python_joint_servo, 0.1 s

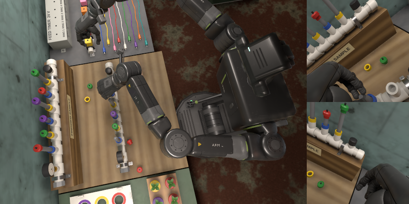R joints 118 56 -92 76 95 -67 26, 633 -339 211, 0 25 -97, 100 -1 0, 25, tips 16 19 124, 15 75 125, 6 44 74, -10 41 66, -21 39 59. L joints 107 -8 -88 64 61 -83 73, 594 -142 122, 0 0 -100, -100 0 0, 5, tips 15 -37 125, 24 -56 126, 6 -56 125, -10 -40 66, -22 -39 59. Torso joints 180. Base. Camera 464 193 991, -6 -27 -96, -98 19 0
right.servo_j([2.065, 0.973, -1.603, 1.324, 1.654, -1.164, 0.457])
right.gripper.move(0.025)
right.move_thumb(0.016, 0.019, 0.124)
right.move_index(0.015, 0.075, 0.125)
right.move_middle(0.006, 0.044, 0.074)
right.move_ring(-0.010, 0.041, 0.066)
right.move_little(-0.021, 0.039, 0.059)
left.servo_j([1.868, -0.141, -1.531, 1.114, 1.059, -1.444, 1.279])
left.gripper.move(0.005)
left.move_thumb(0.015, -0.037, 0.125)
left.move_index(0.024, -0.056, 0.126)
left.move_middle(0.006, -0.056, 0.125)
left.move_ring(-0.010, -0.040, 0.066)
left.move_little(-0.022, -0.039, 0.059)
torso.move(0.180)
base.move(0.000, 0.000, 0.000)

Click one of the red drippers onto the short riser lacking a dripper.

right.servo_j([2.066, 0.972, -1.603, 1.322, 1.654, -1.164, 0.457])
left.servo_j([1.862, -0.140, -1.534, 1.115, 1.058, -1.442, 1.281])
left.gripper.move(0.004)
left.move_index(0.024, -0.057, 0.125)
left.move_middle(0.007, -0.056, 0.125)
